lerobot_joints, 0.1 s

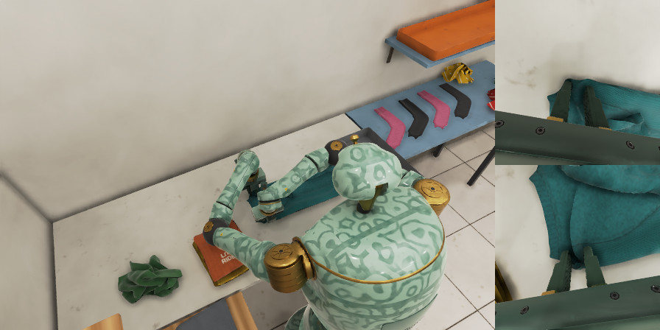R joints 104 -17 -103 85 -134 101 76, 420 148 817, 26 -5 -97, -6 -100 4, 19. L joints 74 27 -58 92 111 -130 -83, 557 139 815, 1 -5 -100, -5 -100 5, 20. Torso joints 210. Base. Camera -194 434 1914, 62 -23 -75, -41 -91 -6
{"right_j1.pos": 104.1, "right_j2.pos": -17.2, "right_j3.pos": -102.6, "right_j4.pos": 85.2, "right_j5.pos": -134.2, "right_j6.pos": 100.9, "right_j7.pos": 76.2, "right_grip.pos": 17, "left_j1.pos": 74.4, "left_j2.pos": 26.9, "left_j3.pos": -58.4, "left_j4.pos": 91.5, "left_j5.pos": 111.2, "left_j6.pos": -129.5, "left_j7.pos": -82.6, "left_grip.pos": 18, "t1.pos": 210.0, "forward.pos": 0.0, "left.pos": 0.0, "turn_left.pos": 0.0}

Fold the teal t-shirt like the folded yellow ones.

{"right_j1.pos": 103.8, "right_j2.pos": -17.5, "right_j3.pos": -102.8, "right_j4.pos": 84.4, "right_j5.pos": -134.3, "right_j6.pos": 100.6, "right_j7.pos": 76.0, "right_grip.pos": 14, "left_j1.pos": 74.1, "left_j2.pos": 27.1, "left_j3.pos": -58.4, "left_j4.pos": 91.6, "left_j5.pos": 110.8, "left_j6.pos": -129.5, "left_j7.pos": -82.9, "left_grip.pos": 14, "t1.pos": 209.5, "forward.pos": -0.1, "left.pos": 0.2, "turn_left.pos": 0.0}
